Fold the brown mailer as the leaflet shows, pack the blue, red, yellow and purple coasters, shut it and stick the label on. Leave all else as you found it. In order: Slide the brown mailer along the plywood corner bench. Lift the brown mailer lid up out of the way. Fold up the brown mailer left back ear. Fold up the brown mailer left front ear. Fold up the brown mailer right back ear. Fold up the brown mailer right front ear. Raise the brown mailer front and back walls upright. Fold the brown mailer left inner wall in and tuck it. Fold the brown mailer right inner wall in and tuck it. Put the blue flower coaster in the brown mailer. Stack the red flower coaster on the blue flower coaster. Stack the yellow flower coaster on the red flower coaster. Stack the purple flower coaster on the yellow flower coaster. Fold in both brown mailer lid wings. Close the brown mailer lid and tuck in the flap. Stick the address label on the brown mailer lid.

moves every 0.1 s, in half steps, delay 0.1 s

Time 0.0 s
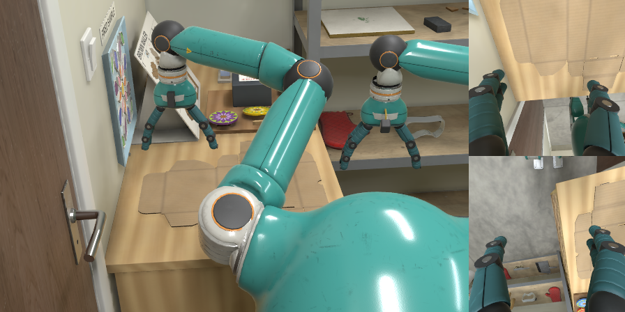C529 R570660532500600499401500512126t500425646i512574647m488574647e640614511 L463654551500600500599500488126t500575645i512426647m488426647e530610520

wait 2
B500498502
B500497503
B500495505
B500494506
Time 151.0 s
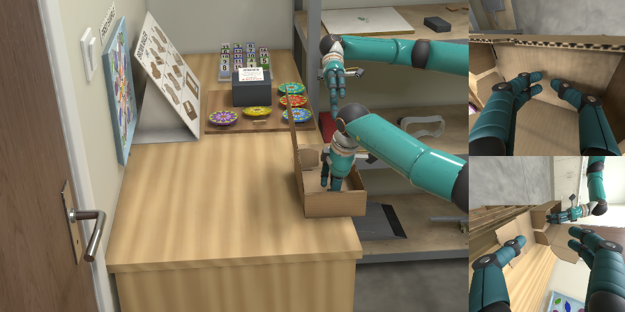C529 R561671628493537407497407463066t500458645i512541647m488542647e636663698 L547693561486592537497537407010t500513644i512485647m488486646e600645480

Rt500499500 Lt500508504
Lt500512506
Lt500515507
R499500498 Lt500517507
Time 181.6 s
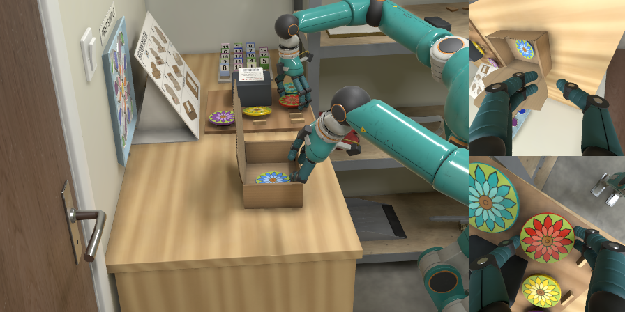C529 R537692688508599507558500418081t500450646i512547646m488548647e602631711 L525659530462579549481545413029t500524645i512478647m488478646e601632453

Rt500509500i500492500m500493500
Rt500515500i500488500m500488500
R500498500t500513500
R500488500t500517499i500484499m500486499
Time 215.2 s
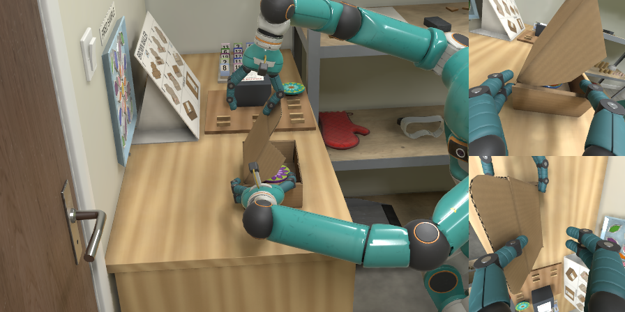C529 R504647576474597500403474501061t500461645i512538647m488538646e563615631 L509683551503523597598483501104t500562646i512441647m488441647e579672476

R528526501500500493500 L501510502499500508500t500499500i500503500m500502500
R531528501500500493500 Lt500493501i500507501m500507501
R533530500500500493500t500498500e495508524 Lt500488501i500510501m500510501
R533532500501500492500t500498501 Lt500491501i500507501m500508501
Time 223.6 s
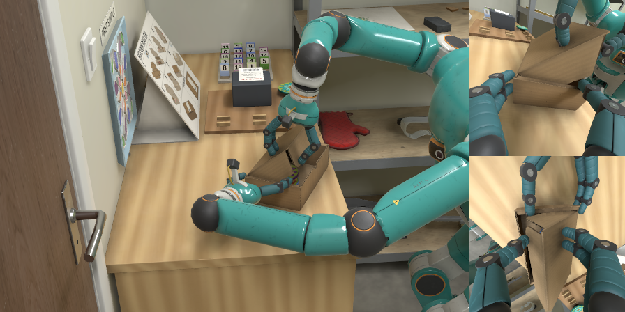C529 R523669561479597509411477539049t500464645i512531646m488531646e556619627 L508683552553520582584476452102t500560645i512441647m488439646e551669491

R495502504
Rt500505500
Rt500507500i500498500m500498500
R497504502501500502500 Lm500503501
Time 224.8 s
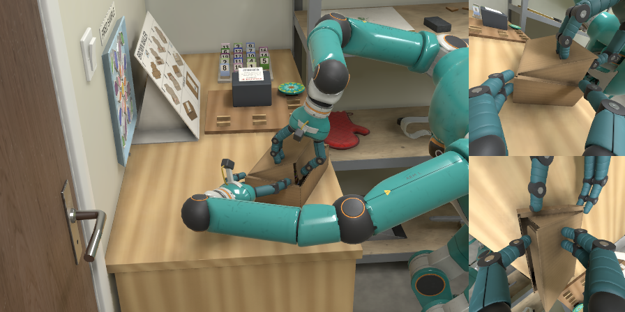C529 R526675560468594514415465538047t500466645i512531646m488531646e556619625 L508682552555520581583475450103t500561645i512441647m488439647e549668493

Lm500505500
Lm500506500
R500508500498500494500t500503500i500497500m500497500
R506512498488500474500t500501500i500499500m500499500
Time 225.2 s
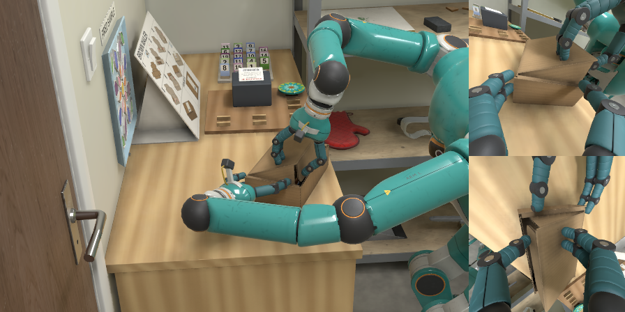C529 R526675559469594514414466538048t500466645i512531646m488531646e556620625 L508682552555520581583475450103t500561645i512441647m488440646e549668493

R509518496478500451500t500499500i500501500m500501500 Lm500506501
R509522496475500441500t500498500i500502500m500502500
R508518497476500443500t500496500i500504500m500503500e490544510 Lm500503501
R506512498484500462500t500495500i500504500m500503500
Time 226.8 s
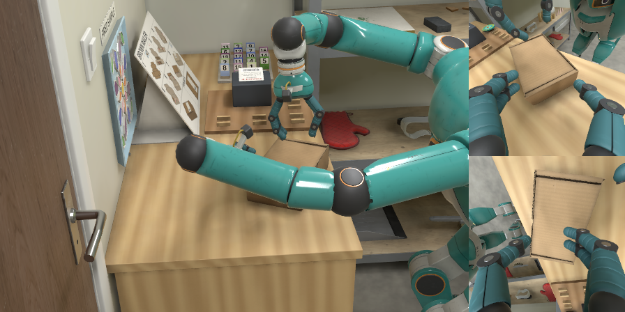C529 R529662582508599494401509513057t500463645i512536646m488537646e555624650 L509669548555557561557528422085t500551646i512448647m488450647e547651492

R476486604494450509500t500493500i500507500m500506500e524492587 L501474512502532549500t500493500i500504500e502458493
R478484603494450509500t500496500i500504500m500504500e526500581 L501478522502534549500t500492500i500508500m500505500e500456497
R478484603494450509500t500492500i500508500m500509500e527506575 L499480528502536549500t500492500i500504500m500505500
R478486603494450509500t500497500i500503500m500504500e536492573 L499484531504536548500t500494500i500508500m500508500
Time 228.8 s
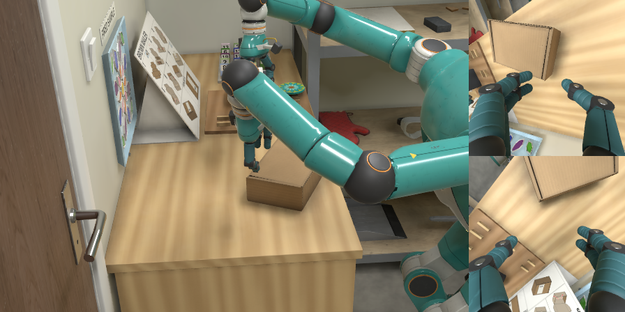C529 R505655614502599486440490421095t500443645i512556647m488556647e551624673 L506660539512591540478542412046t500532646i512470646m488469647e555638478

hold
hold
hold
hold
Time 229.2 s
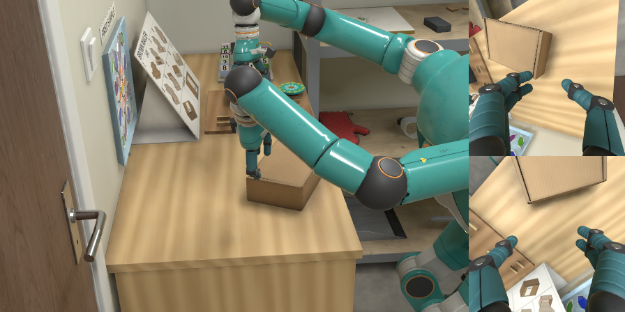C529 R504654612503599486442490419095t500443645i512556647m488556647e548624671 L507659536511591541480542411046t500532646i512470646m488469647e556638476

hold
hold
hold
R502502549498490501500 L501500512500502500500
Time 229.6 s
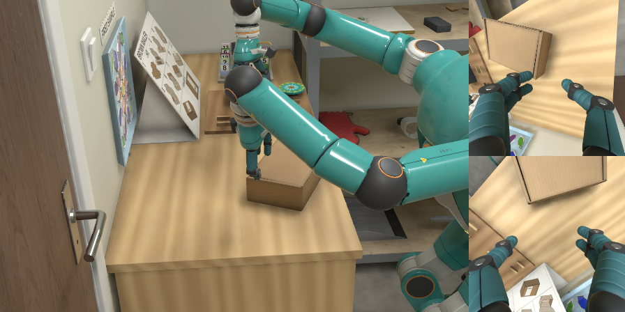C529 R504654611503599486442490419095t500443645i512556647m488556647e548624671 L507659536511591541480542411046t500532646i512470646m488469647e557638476

R502506599496480505500 L503500523500504500500
R502506619495476506500 L503500530500506500500
R503506616495474506500 L503500530500506500500
R502506612496474505500e555500559 L502500526500506500500
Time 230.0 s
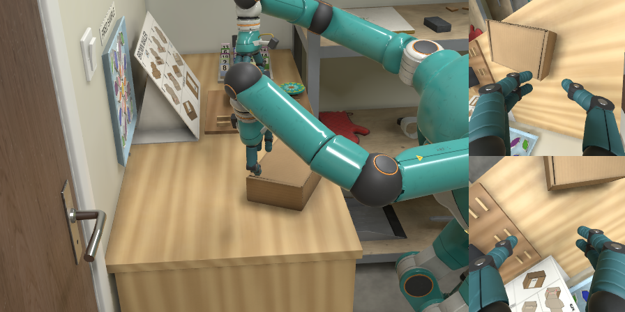C529 R504656635501599483457485411095t500443645i512556647m488556647e559627686 L507660542512591540477542412046t500532646i512470646m488469647e555638480

R502506612496476505500 L502500526500506500500
R503506613496476505500 L502500526500506500500
R503508613496476505500 L503500528500506500500
R502506614496476505500 L502500526500504500500
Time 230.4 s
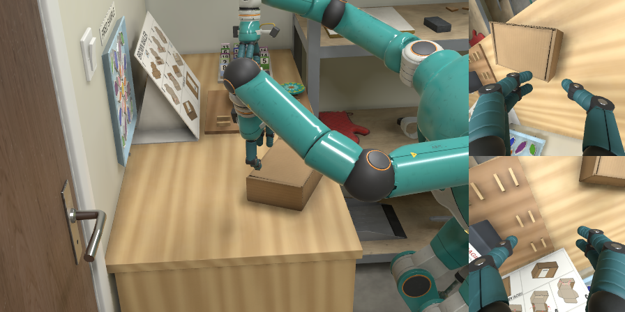C529 R505657660500598480475480405095t500443645i512556647m488556647e570627696 L508659548514591540473542413046t500532646i512470646m488469647e553638484

R502506614496476505500 L502500526500504500500
R502506614498476507500 L502500529500506500500
R502508612498476507500 L503500528500506500500
R500512613498480504500 L503500528500506500500
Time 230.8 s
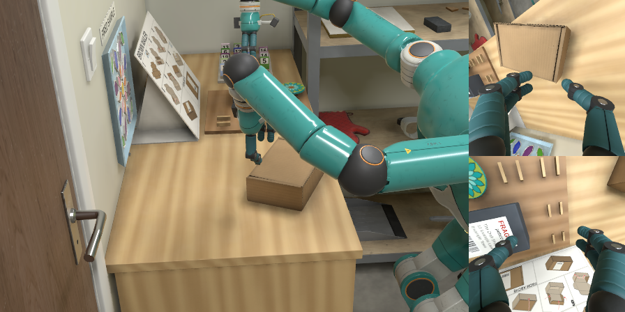C529 R506658685500597476493476403095t500443645i512556647m488556647e576628701 L508660554516591539469542415046t500532646i512470646m488469647e551638489

R498518612500486503500e493500498 L502500526500504500500
R495526609500492503500e487500492 L501500527500504500500
R492528602501496502500 L501500524500506500500
R494520562 L502500516
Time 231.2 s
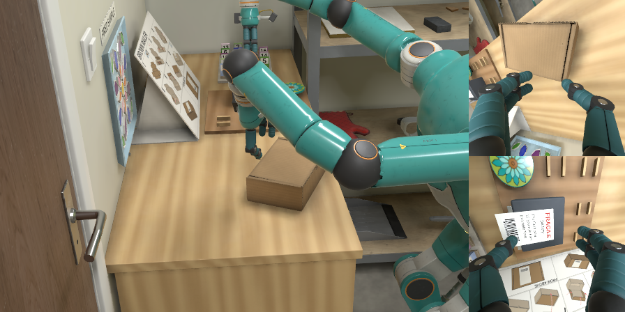C529 R506663709500597475500475403095t500443645i512556647m488556647e573629699 L509660560518591538466542416046t500532646i512470646m488469647e549637493

R496508518
hold
hold
hold
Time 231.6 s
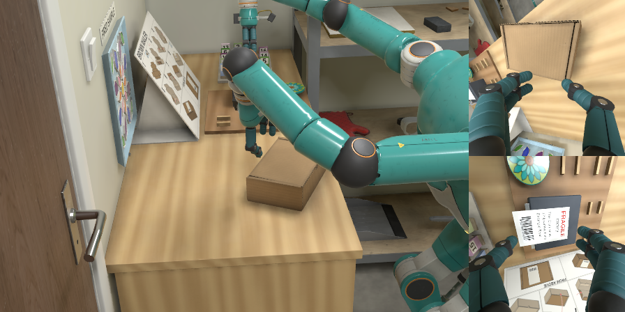C529 R506664712500597476501476403095t500443645i512556647m488556647e571629698 L509659560518591538466542416046t500532646i512470646m488469647e549637494

hold
L497500500
hold
hold
hold
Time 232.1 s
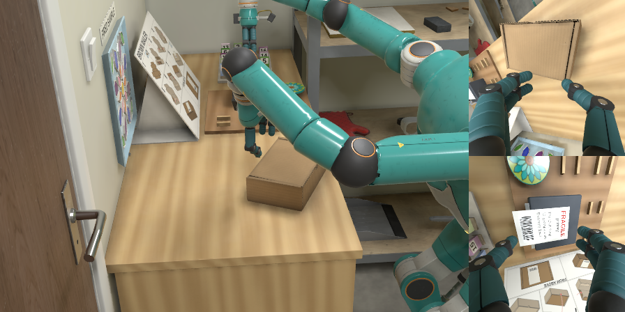C529 R506664712500597476501476403095t500443645i512556647m488556647e571629698 L509659560518591538466542416046t500532646i512470646m488469647e549637494

R501516502
R502530503
R504536505
R502536506
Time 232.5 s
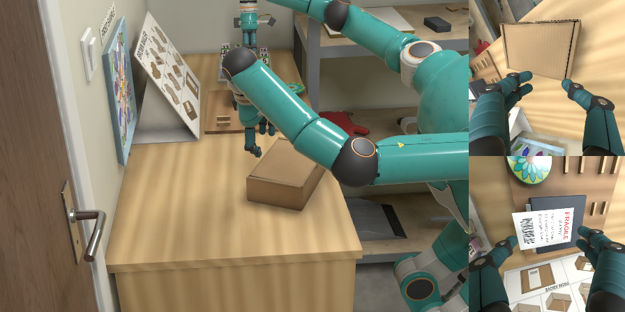C529 R506670712500597476501476403095t500443645i512556647m488556647e573631700 L509659560518591538466542416046t500532646i512470646m488469647e549637494

R502536506
R502532503
R502520493
R501506484
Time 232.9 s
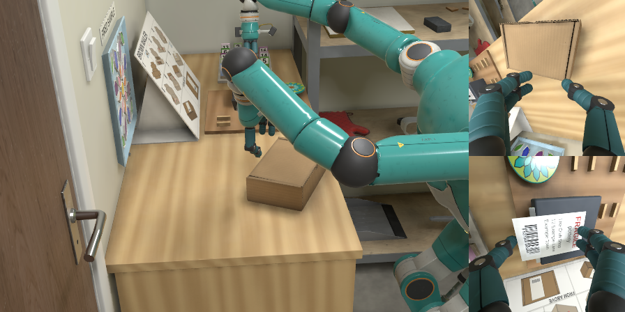C529 R507676712500597476501476403095t500443645i512556647m488556647e576633701 L509659560518591538466542416046t500532646i512470646m488469647e549637494

R501500479
R501498479
R501492484
R499486488t500506501i500496500m500496500 L500500500
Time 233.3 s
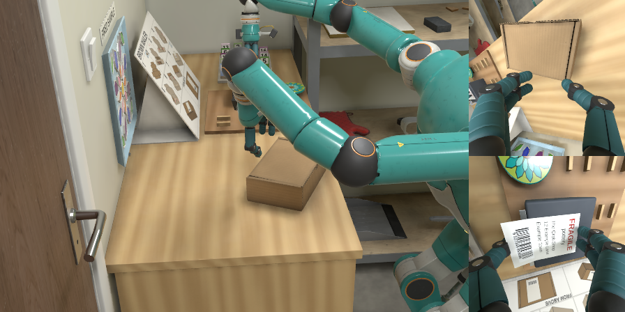C529 R507675710500597476500476403100t500438644i512556647m488556647e577632702 L509659560518591538466542416046t500532646i512470646m488469647e549637494

R500484493t500510501i500498500m500497500
R500486503t500510501i500495501m500495501
R500488507t500502500i500497500m500497500
R499488508t500505500i500491500m500491500
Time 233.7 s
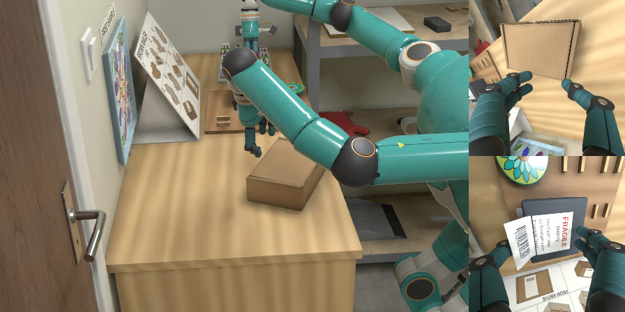C529 R507672709500597476501476403085t500449646i512552647m488551647e576632702 L509659560518591538466542416046t500532646i512470646m488469647e549637494

R499490508t500507500i500489500m500490500
R500492507t500509500i500489500m500488500
R499492506503500500500t500508500i500490500m500490500
R498492504506500501500t500506500i500493500m500493500
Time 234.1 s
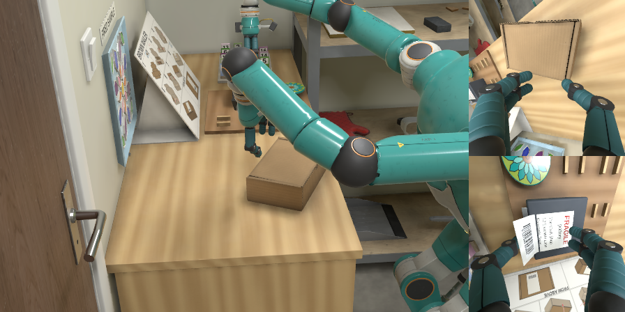C529 R507670711500597477501477403066t500457646i512540647m488539647e575631701 L509659560518591538466542416046t500532646i512470646m488469647e549637494

R500496503506500501500t500505500i500495500m500495500
R501496502506500501500t500511500i500492500m500492500
R500496503507500500500t500512500i500489500m500489500
R500496503507502500500t500512500i500488500m500492500
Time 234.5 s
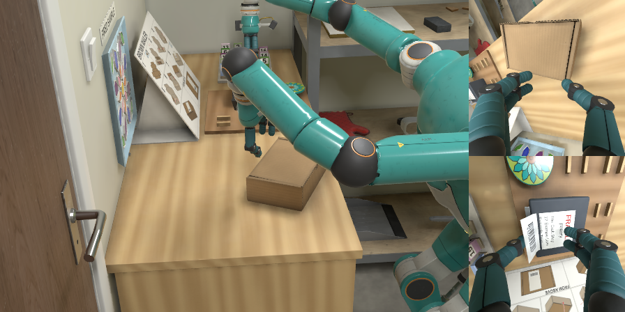C529 R507669711500598481501481402052t500464646i512533647m488533647e576631701 L509659560518591538466542416046t500532646i512470646m488469647e549637494

R500500503507500500500t500509500i500492500m500493500
R501500504510500500500t500504499i500497499m500496499
R500500507513500500500t500503500i500496500m500496500
R500500507513500500500t500509500i500490500m500491500
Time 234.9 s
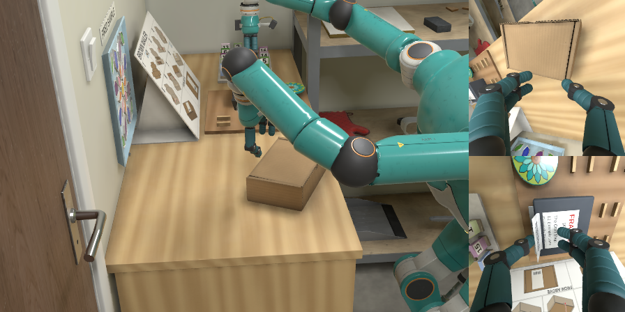C529 R507669713500599489500489401032t500475645i512524647m488524646e577630701 L509659560518591538466542416046t500532646i512470646m488469647e549637494

R500502507513500500500t500512500i500488500m500488500
R499502506511500502500t500509500i500492500m500491500
R500502503t500504499i500496499m500496499
R500500500502500499500t500503500i500497500m500497500
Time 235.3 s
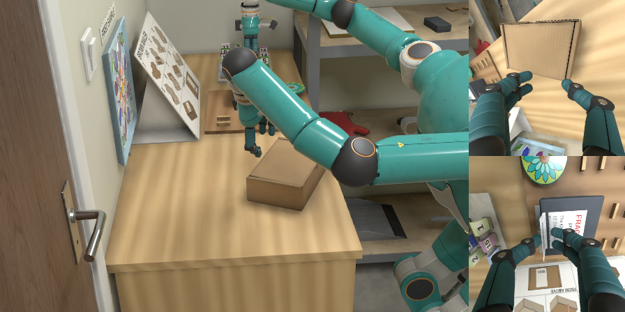C529 R507669714499600496501496400012t500485645i512514647m488514647e578630702 L509659560518591538466542416046t500532646i512470646m488469647e549637494

R500500500t500503499i500498499m500498499
Rt500506498i500495499m500495499
Rt500504500i500495500m500496500
Rt500503501
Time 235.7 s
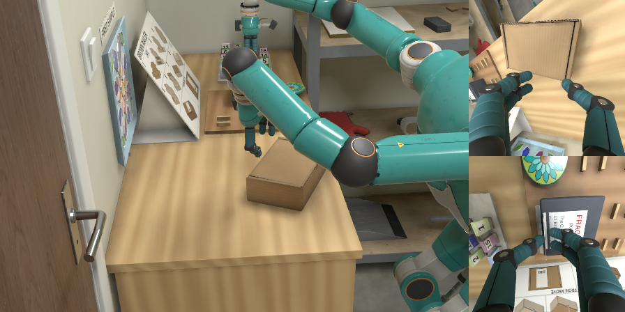C529 R507669714500600496501496400003t500490644i512510646m488511646e577630702 L509659560518591538466542416046t500532646i512470646m488469647e549637494

Rt500502502i500497501m500497501
Rt500504500i500496500m500496500
Rt500504500i500496500m500495500
Rt500502499i500498499m500499499
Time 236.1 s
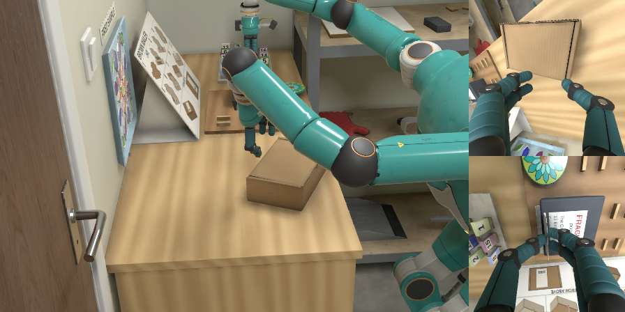C529 R507669714500600496501496400000t500492646i512507647m488507647e577630702 L509659560518591538466542416046t500532646i512470646m488469647e549637494

Rt500506497i500495497m500497498
Rt500510495i500493496m500494497
Rt500510495i500492496m500493497
R500498500t500510495
R501490502
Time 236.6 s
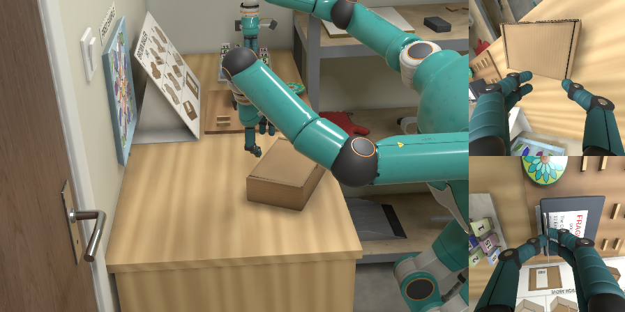C529 R507669714500600496501496400000t500493645i512506646m488507646e577630702 L509659560518591538466542416046t500532646i512470646m488469647e549637494

R500482503i500492497
R500476503
R501470502
R502460499
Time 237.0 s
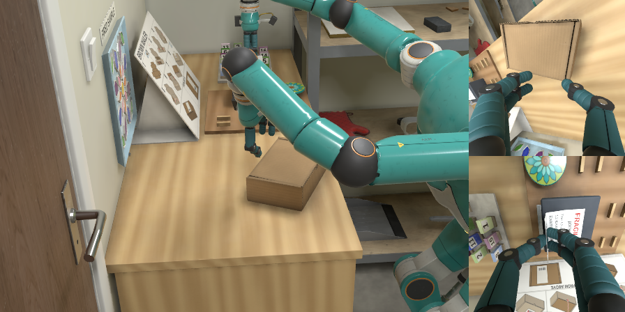C529 R507665714500600496501496400000t500493645i512506646m488507646e576629701 L509659560518591538466542416046t500532646i512470646m488469647e549637494

R500452497
R499446496
R500444493e488470481
R500444493e494456479
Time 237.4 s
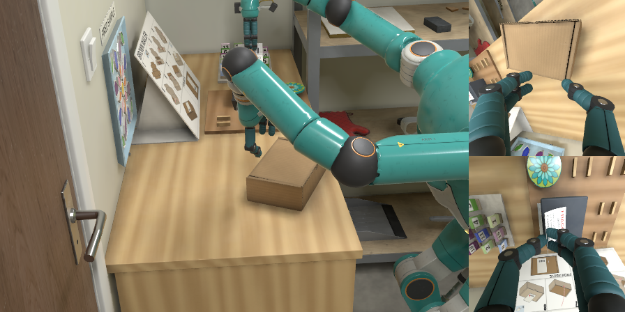C529 R507654714500600496501496400000t500493645i512506646m488507646e573627698 L509659560518591538466542416046t500532646i512470646m488469647e549637494

R501448494e494454479
R500468497e496470485
hold
hold
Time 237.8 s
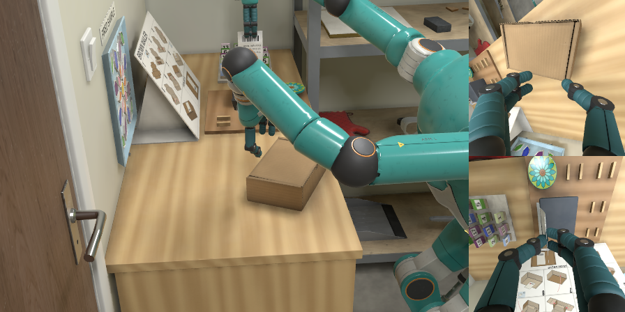C529 R507645713500600496500496400000t500493645i512506646m488507646e572618694 L509660560518591538466542416046t500532646i512470646m488469647e549637494

R500500500
R501500492500504500500
R502500450494520502500
R506498405485538504500
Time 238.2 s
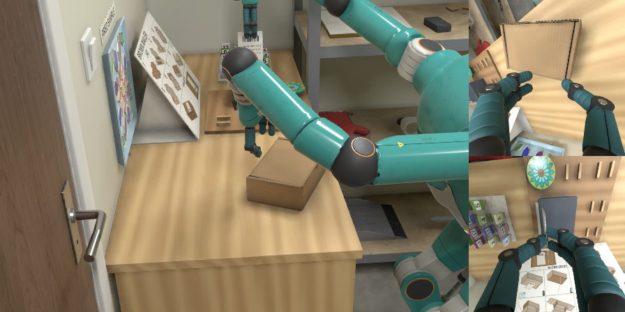C529 R507646708499600495494495400000t500493645i512506646m488507646e573619696 L509659560518591538466542416046t500532646i512470646m488469647e549637494

R510498387481546505500
R509498383481548505500
R509500383481548505500
R509502383480550507500
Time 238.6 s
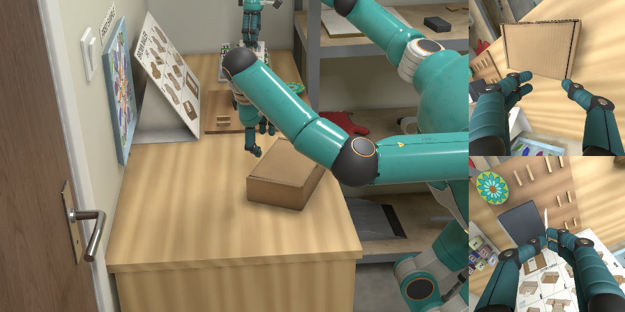C529 R508645682491598484461482410000t500493645i512506646m488507646e580620700 L509659560518591538466542416046t500532646i512470646m488469647e549637494

R512504383481552512500
R512504383481554515500
R512506383479556519500
R512508383480558520500e516494505
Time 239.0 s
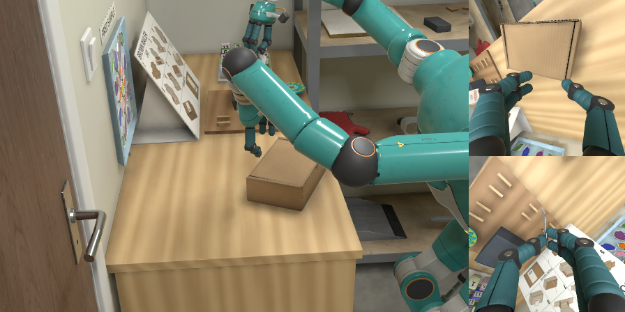C529 R509646660475595479434468432000t500493645i512506646m488507646e584621703 L509659560518591538466542416046t500532646i512470646m488469647e549637494

R512508383481558522500
R514510383483556523500
R520514387485554524500
R526516389489552526500
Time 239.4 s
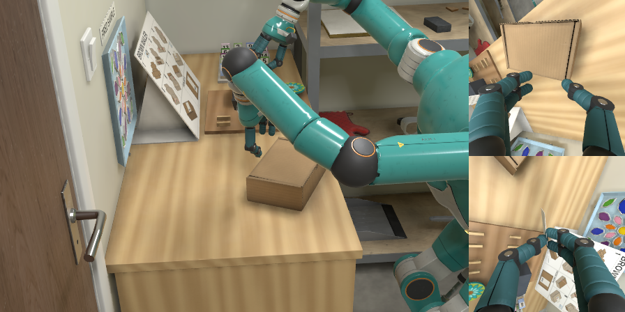C529 R512649631448585487420447473000t500493645i512506646m488507646e580619700 L509659560518591538466542416046t500532646i512470646m488469647e549637494

R535518391493552528500e413474435
R540518394495550529500e397464398
R541518398496546531500e394458367
R540520401497544530500e411438337
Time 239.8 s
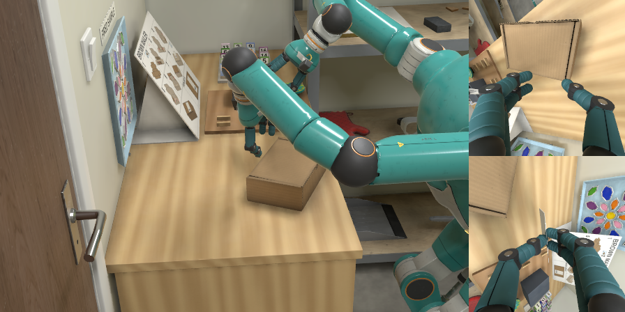C529 R519652608430571507429429503000t500493645i512506646m488507646e559612679 L509659560518591538466542416046t500532646i512470646m488469647e549637494

R544524403499540528500e441420311
R553528404502532529500e465434295
R558532408505526529500e478472290
R563538412507520530500e503490289
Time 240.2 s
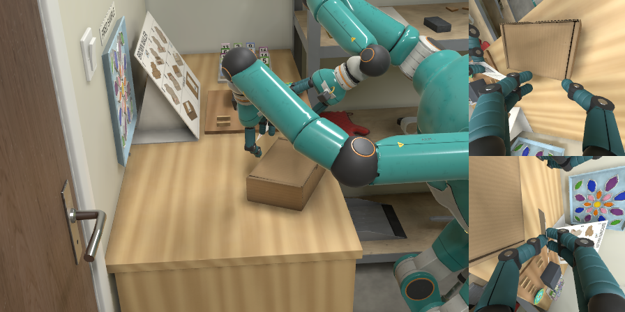C529 R530658588420553528450415516000t500493645i512506646m488507646e549599635 L509659560518591538466542416046t500532646i512470646m488469647e549637494

R557534426507514525500e528488323
R533518460e525492408
hold
R500502503499500498500
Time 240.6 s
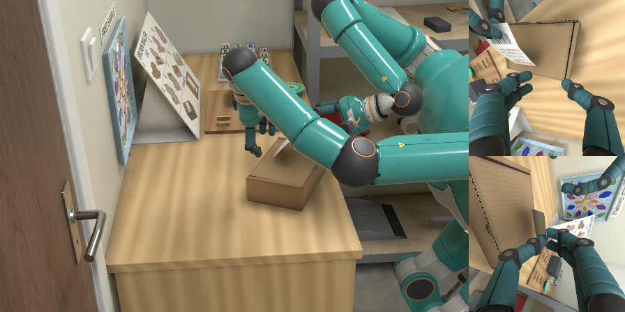C529 R537662578416542535461409516000t500493645i512506646m488507646e553598612 L509659560518591538466542416046t500532646i512470646m488469647e549637494

hold
hold
hold
R494516502e505496494 L508506537501500492500
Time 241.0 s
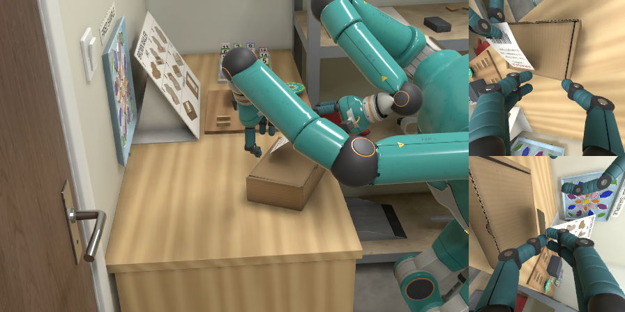C529 R537662578416542535461409516000t500493645i512506646m488507646e553598612 L509659560518591538466542416046t500532646i512470646m488469647e549637494

R488530504e509494488 L514512575499500483500
R492534503499502496500e503502490 L518516589497500482500
R500534500497502490500 L520518585498500484500
R505534496495500486500 L525524579500500487500
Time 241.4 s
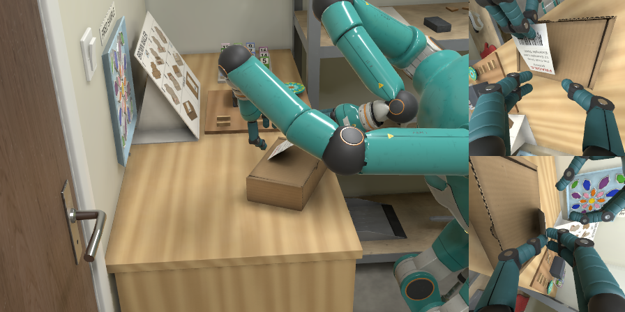C529 R536669579418545535458411518000t500493645i512506646m488507646e553598610 L513663578529588537471545416046t500532646i512470646m488469647e546638509

R509532496493498485500 L528534569500500493500e496512541
R508524497496500488500 L526544553500498497500
R506516498497500492500 L521546534
R503510498496500495500 L511540514
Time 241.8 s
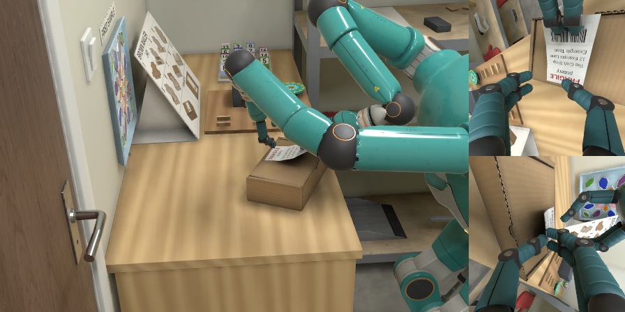C529 R538675578422554533451416521000t500493645i512506646m488507646e550601611 L518671590532587537473546415046t500532646i512470646m488469647e546643515

R502504499499500498500 L500526500
R500500500 L496520495
L496516495
L500500503
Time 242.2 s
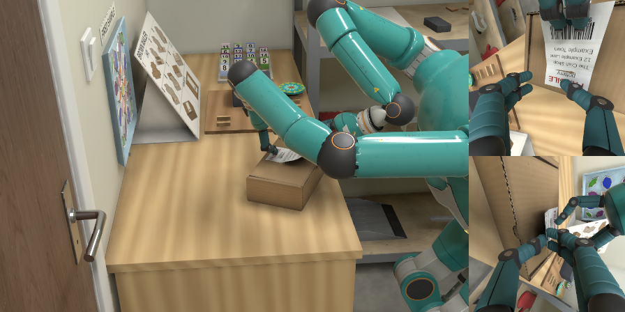C529 R538675578423554533450416521000t500493645i512506646m488507646e550602612 L518675589532587538473546415042t500528645i512470646m488469647e546645514

R500500500499500498500 L505484506
R500500500497500492500 L518482501t500504500
R500500500496500488500 L528488491t500501500
R500502500495500486500 L532496486
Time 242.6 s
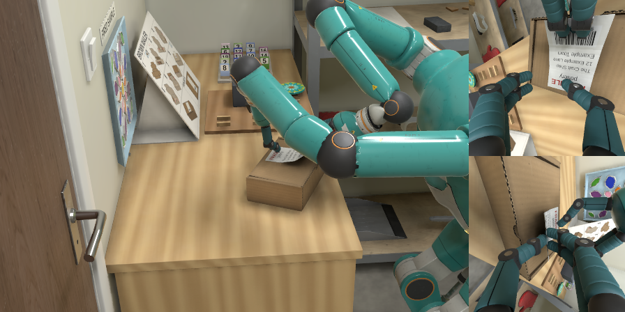C529 R538675578425559532446419523000t500493645i512506646m488507646e549601614 L522672589532587537473546415046t500533646i512470646m488469647e546645512

R498502501495500486500 L529498485
R498502501496500491500 L514508489
L501520492
L497526492
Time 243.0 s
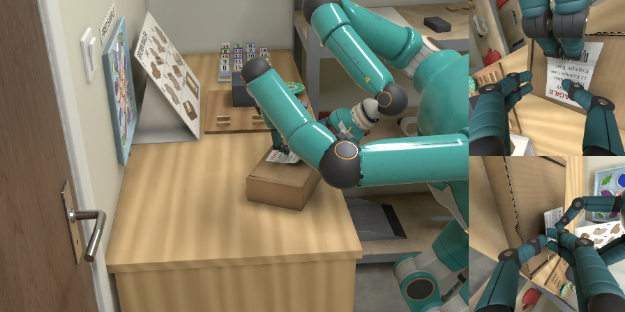C529 R538676578429564530441424525000t500493645i512506646m488507646e548602618 L525674587532587538473546415046t500532646i512470646m488469647e546647507

Rt500507497i500494497m500495498 L496524495
Rt500502499i500498499m500498499 L497522500e499502498
Rt500499500i500501500m500501500 L498516501t500506501e500502497
Rt500498500i500502500m500502500 Lt500509502
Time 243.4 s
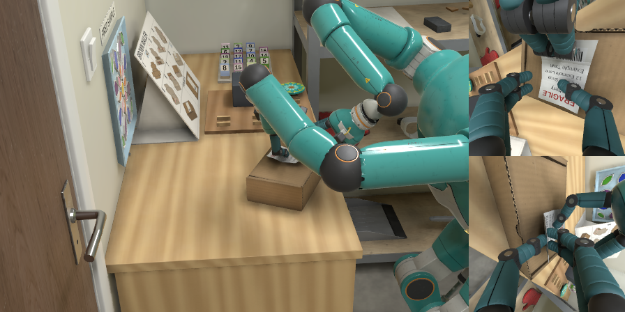C529 R538676578429564530441423525000t500492645i512506647m488507646e548602618 L525676586532587537473546415039t500526644i512470646m488469647e546647506

Rt500497500i500504500m500504500 Lt500510503
Rt500496499i500505500m500505500 Lt500511503
Rt500489499i500511500m500510500 Lt500513503
Rt500488499 Lt500514503
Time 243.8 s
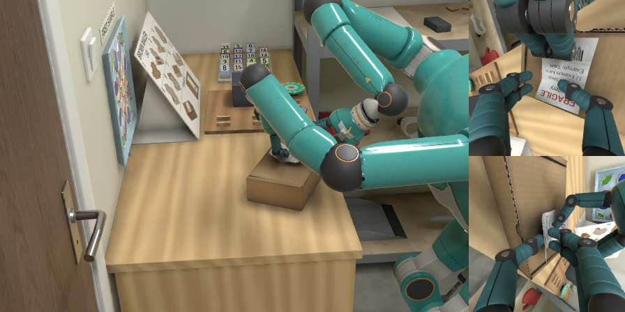C529 R538676578429564530441423525009t500486645i512512646m488512646e548602618 L525676586532587537473546415040t500526644i512470646m488469647e546648506

Rt500490499 Lt500515503
Rt500494500m500503501 L500514500t500516503
Rm500502501 Lt500517503
R509500496t500499500 Lt500518503
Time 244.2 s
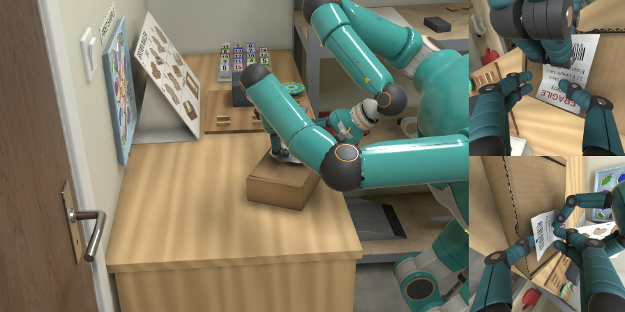C529 R538676578429564530441423525026t500476645i512518646m488519647e548602618 L525676586532587537473546415041t500527644i512470646m488469647e546647507

R515500493 Lt500518503
R521498491t500501500 Lt500519503
R526496488i500501500m500501500 Lt500519503
R535494483t500501500 Lt500520503
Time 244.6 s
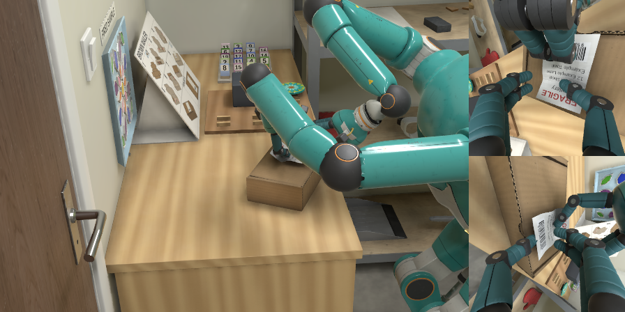C529 R539676577429564530442423525025t500477646i512519646m488519647e549602617 L525675586532587537474546415042t500529645i512470646m488469647e546647506

R541494481t500500499 Lt500520502
R529494488t500500499i500501500 Lt500520502
Rt500501500 Lt500520502
Lt500521502
